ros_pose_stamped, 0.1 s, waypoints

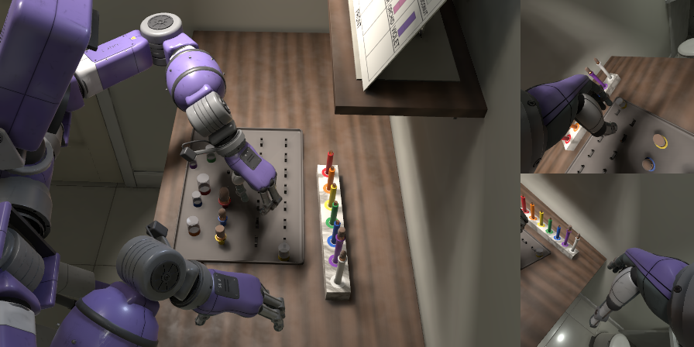R 430 -301 262, 0 0 -100, 100 -1 0, 96, tips 15 -12 123, 21 106 124, 4 106 125, -13 107 122. L 495 8 138, 2 0 -100, -77 63 -2, 36, tips 15 -21 124, 24 -72 125, 6 -72 125, -10 -40 66. Base. Camera 422 -679 1055, 8 64 -77, 99 -14 -1
right_pose: {position: {x: 0.4299, y: -0.3006, z: 0.2617}, orientation: {x: -0.709, y: -0.705, z: 0.002, w: 0.000}}
right_gripper: {position: 0.0960}
right_thumb: {thumb_x: 0.0150, thumb_y: -0.0120, thumb_z: 0.1231}
right_index: {index_x: 0.0211, index_y: 0.1057, index_z: 0.1242}
right_middle: {middle_x: 0.0040, middle_y: 0.1063, middle_z: 0.1253}
right_ring: {ring_x: -0.0125, ring_y: 0.1067, ring_z: 0.1216}
left_pose: {position: {x: 0.4949, y: 0.0076, z: 0.1378}, orientation: {x: -0.429, y: 0.903, z: -0.005, w: 0.009}}
left_gripper: {position: 0.0357}
left_thumb: {thumb_x: 0.0145, thumb_y: -0.0213, thumb_z: 0.1240}
left_index: {index_x: 0.0239, index_y: -0.0721, index_z: 0.1253}
left_middle: {middle_x: 0.0061, middle_y: -0.0720, middle_z: 0.1253}
left_ring: {ring_x: -0.0099, ring_y: -0.0401, ring_z: 0.0659}
base: {forward: 0.0000, left: 0.0000, turn_left: 0.000}

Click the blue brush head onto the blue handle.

right_pose: {position: {x: 0.4302, y: -0.3005, z: 0.2620}, orientation: {x: -0.709, y: -0.705, z: 0.002, w: 0.000}}
left_pose: {position: {x: 0.4592, y: 0.0323, z: 0.1099}, orientation: {x: -0.404, y: 0.915, z: -0.001, w: -0.001}}
left_gripper: {position: 0.0354}
left_thumb: {thumb_x: 0.0134, thumb_y: -0.0217, thumb_z: 0.1239}
left_index: {index_x: 0.0238, index_y: -0.0716, index_z: 0.1253}
left_middle: {middle_x: 0.0061, middle_y: -0.0711, middle_z: 0.1253}
left_ring: {ring_x: -0.0099, ring_y: -0.0401, ring_z: 0.0660}
base: {forward: 0.0004, left: -0.0005, turn_left: 0.000}
